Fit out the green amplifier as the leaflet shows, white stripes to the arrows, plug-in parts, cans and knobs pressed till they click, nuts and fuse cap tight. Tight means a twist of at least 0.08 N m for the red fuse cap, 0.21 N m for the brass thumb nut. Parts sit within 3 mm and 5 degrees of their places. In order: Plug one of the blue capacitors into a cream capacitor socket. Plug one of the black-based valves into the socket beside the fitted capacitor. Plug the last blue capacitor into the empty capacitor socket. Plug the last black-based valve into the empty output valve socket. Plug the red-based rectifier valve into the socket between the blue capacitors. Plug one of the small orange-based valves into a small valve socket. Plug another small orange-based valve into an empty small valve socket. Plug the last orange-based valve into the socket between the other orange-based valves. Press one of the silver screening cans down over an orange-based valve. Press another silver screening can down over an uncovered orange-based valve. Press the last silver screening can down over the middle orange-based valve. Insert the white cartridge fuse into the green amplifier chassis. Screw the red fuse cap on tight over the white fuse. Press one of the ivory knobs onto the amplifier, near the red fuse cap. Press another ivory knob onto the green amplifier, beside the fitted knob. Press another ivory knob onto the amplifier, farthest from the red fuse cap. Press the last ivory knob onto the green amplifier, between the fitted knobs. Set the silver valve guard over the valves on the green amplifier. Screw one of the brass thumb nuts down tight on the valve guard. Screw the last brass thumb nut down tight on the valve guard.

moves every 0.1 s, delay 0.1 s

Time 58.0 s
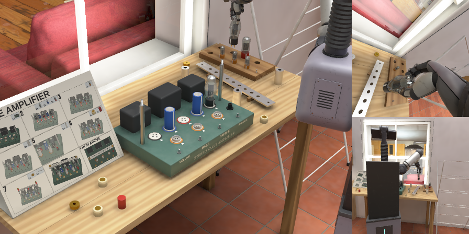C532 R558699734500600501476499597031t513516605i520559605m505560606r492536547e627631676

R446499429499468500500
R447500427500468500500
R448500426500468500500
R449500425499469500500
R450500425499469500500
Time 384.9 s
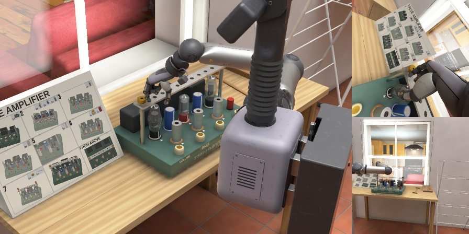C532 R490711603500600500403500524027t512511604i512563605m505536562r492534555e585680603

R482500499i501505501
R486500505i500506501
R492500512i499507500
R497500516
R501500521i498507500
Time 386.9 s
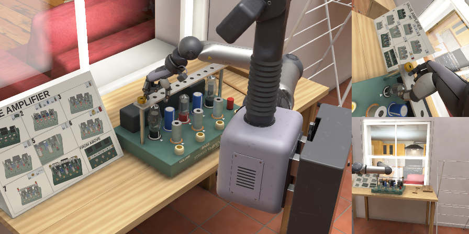C532 R490711608500600500403500524029t512511604i512567605m505536562r492534555e586682603

R498500479i502500500
R492500480
R485500485i502503500
R481501491i501505501
R482501498i500506501
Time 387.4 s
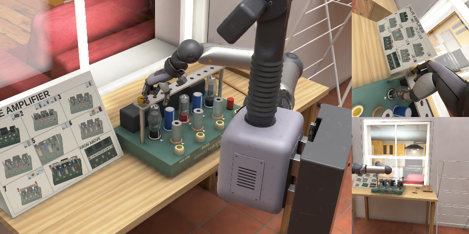C532 R488711602500600500403500523028t512511604i514565605m505536562r492534555e584677604

R487500505i499505500
R492500512i499506500
R496500516
R501500520
R506500521i497501499
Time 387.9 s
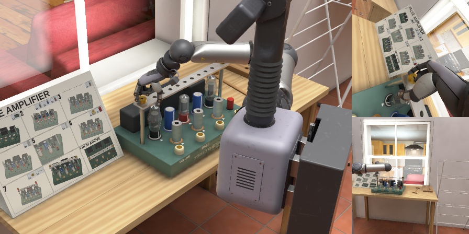C532 R484711603500600500403500522031t512511604i516571606m505536562r492534555e581674604

R510500518i497496499
R513500511i497492500
R515499501i497491500
R515499492i498491500
R512499485i499494500
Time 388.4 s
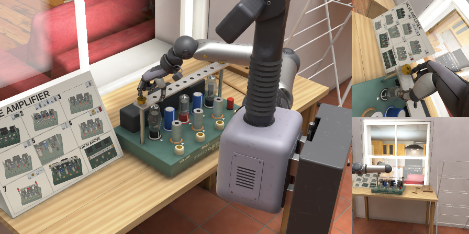C532 R488711610500600500403500523031t512510604i511571605m505536562r492534555e585680603

R507499481i501494500
R500500478
R492500479i501499500
R485500484
R482500490i501503501
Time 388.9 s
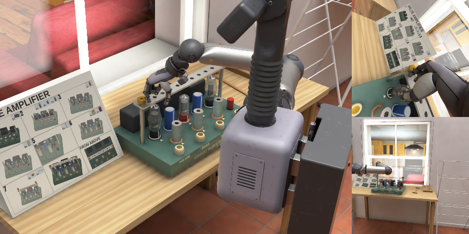C532 R490711603500600500403500524027t512511604i512563605m505536562r492534555e585680603

R483501498i501505501
R486501505i501507501
R491501512i500508500
R495501517i499509500
R500501521i498510500
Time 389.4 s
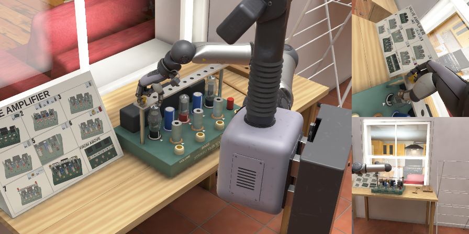C532 R484711602500600500403500522027t512511604i515564605m505536562r492534555e581674604

R505501524
R509501522i495502499
R513500514i496495499
R515499501i497493500
R514498491i500495500
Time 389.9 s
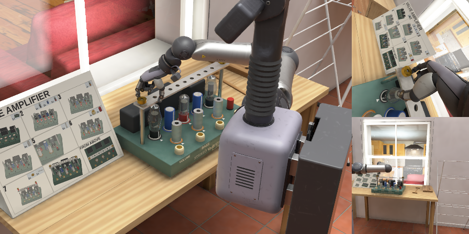C532 R487712610500600499403500523032t512510604i512574605m505536562r492534555e584678604

R511499485i501496501
R506500482i502496501
R500500479i503495501
R494500477
R492500483
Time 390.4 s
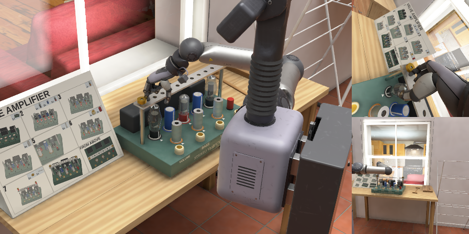C532 R491711605499600500403499524028t512511604i512565606m505536562r492534555e586681603

R493501491i502503500
Ri500503500
hold
hold
R498500499i498503499
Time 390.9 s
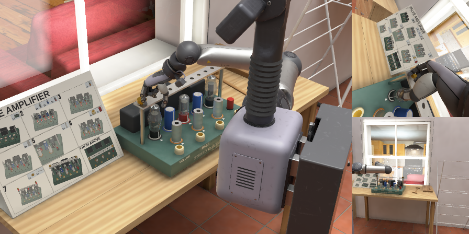C532 R489712602500600500403500523029t512511604i514567606m505536562r492534555e585680603

R496500499
R494499499
R492499499i499504500
R490499499i499506500
R490500499
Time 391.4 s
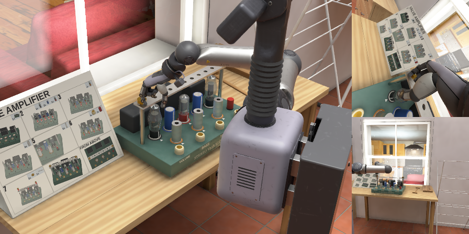C532 R487712601500600500403500523028t512511604i513565605m505536562r492534555e583677604

R491500502i499508500
R493500504
R494500506i499507500
R495500507i498506500
R497500508
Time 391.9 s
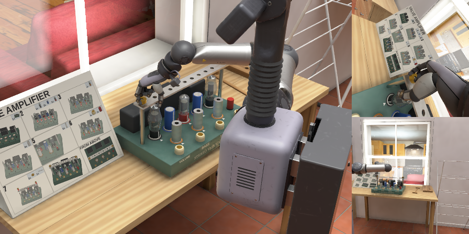C532 R485712602500600500403500523030t512511604i513569605m505536562r492534555e582674604

R498500509
R499500510
R500500509i497498500
R502500509i498495500
R503500507i498493500
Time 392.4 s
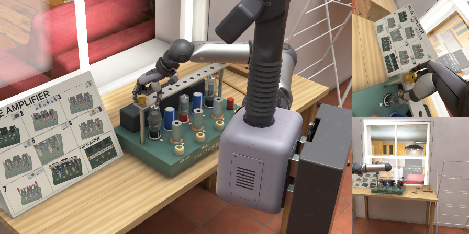C532 R484712605500600500403500523034t512511604i512577605m505536562r492534555e581674604

R504499507i499491500
R504499506i500490500
R505499506i500488500
R505499505i501488500
R506499504i501488500
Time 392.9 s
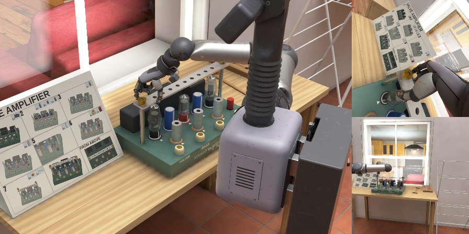C532 R485712609500600500403500523032t512510604i510573605m505536562r492534555e582675604

R507499503i502489500
R508500502
R508500499i502493500
R507499497i502495500
R506499495i502498500
